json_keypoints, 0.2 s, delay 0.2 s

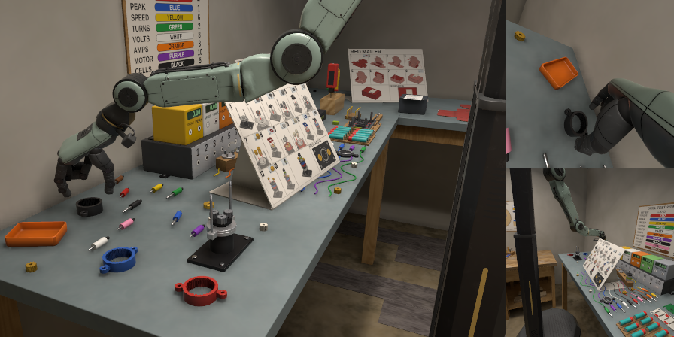R 712 221 57, 16 -22 -96, 82 58 0, 47, tips 19 10 149, 20 101 150, 8 52 90, -13 48 79. Base. Camera -4 919 443, 37 -86 -34, -92 -40 1
{"arm": {"points": [692.6, 248.4, 172.5, 684.1, 202.0, 57.2, 739.0, 240.8, 57.1], "thumb": [19.2, 10.5, 148.9], "index": [19.6, 101.2, 150.4], "middle": [8.0, 52.5, 89.7], "ring": [-13.3, 48.3, 79.4]}, "base": [0.0, 0.0, 0.000]}

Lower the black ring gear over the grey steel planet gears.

{"arm": {"points": [692.8, 248.9, 145.2, 684.6, 202.3, 30.0, 739.6, 241.1, 30.0], "thumb": [19.3, 10.3, 148.9], "index": [19.6, 101.3, 150.4], "middle": [8.0, 52.4, 89.7], "ring": [-13.3, 48.5, 78.7]}}
